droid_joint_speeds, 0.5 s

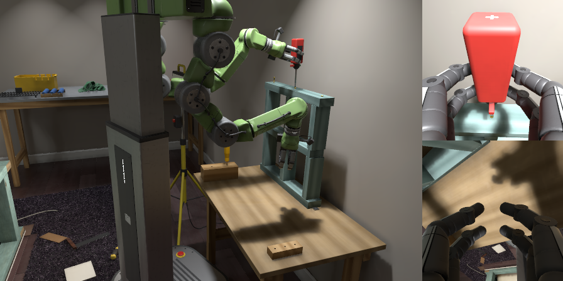R joints 20 -27 55 80 141 136 -109, 416 -267 227, 8 19 -98, -75 -64 -19, 20, tips 19 -19 147, 18 18 147, -18 18 146, -18 -18 146. L joints -33 7 64 71 143 85 -106, 641 -112 645, 89 -34 -32, -36 -93 0, 35, tips 19 24 146, 18 -27 146, -18 -26 146, -18 25 146. Torso joints 688. Base. Camera -623 -1039 743, 60 73 -31, 77 -64 1

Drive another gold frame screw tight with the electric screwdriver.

[0.00, 0.00, 0.00, 0.00, 0.00, 0.00, 0.00, 0.84, 0.000, 0.000, 0.000, 0.000, 0.000, 0.000, 0.000, 0.000, 0.000, 0.000, 0.000, 0.000, 0.00, -0.01, -0.01, 0.00, 0.01, -0.02, 0.01, 0.84, 0.000, 0.000, 0.000, 0.000, 0.000, 0.000, 0.000, 0.000, 0.000, 0.000, 0.000, 0.000, 0.000, 0.000, 0.000, 0.000]
